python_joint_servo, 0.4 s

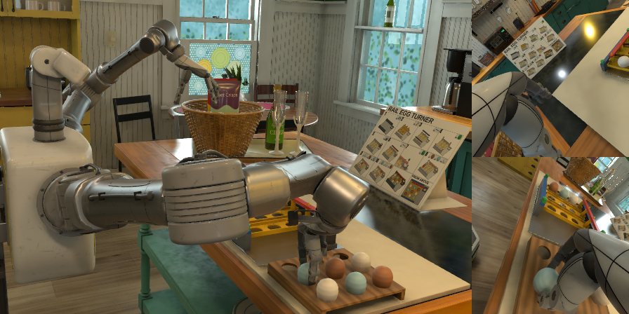R joints 97 101 -95 120 131 -52 -46, 503 -365 63, 0 0 -100, 32 95 0, 22, tips 14 23 134, 17 76 135, 7 47 77, -11 44 68. L joints 68 88 -22 117 100 -90 31, 543 359 296, 0 0 -100, -94 34 0, 104, tips 9 10 133, 25 -112 135, 6 -113 135, -11 -113 131. Torso joints 570. Base. Camera -71 -1136 561, 44 86 -27, 89 -45 4
right.servo_j([1.696, 1.758, -1.659, 2.100, 2.295, -0.914, -0.803])
right.gripper.move(0.022)
right.move_thumb(0.014, 0.023, 0.134)
right.move_index(0.017, 0.076, 0.135)
right.move_middle(0.007, 0.047, 0.077)
right.move_ring(-0.011, 0.044, 0.068)
left.servo_j([1.195, 1.538, -0.383, 2.035, 1.743, -1.575, 0.549])
left.gripper.move(0.104)
left.move_thumb(0.009, 0.010, 0.133)
left.move_index(0.025, -0.112, 0.135)
left.move_middle(0.006, -0.113, 0.135)
left.move_ring(-0.011, -0.113, 0.131)
torso.move(0.570)
base.move(0.000, 0.000, 0.000)

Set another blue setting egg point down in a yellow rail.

right.servo_j([1.746, 1.721, -1.605, 2.097, 2.293, -0.956, -0.701])
right.gripper.move(0.007)
right.move_thumb(0.015, 0.036, 0.131)
right.move_index(0.018, 0.061, 0.132)
right.move_middle(0.007, 0.047, 0.072)
right.move_ring(-0.011, 0.045, 0.063)
left.servo_j([1.195, 1.537, -0.383, 2.034, 1.743, -1.575, 0.548])
